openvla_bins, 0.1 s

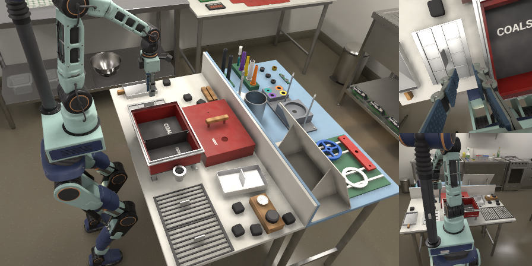R -223 -198 1538, -8 72 69, 37 66 -65, 30. Base. Camera 1940, 6 -71 -70

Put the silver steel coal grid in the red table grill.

123 127 146 128 128 127 55 128 128 128
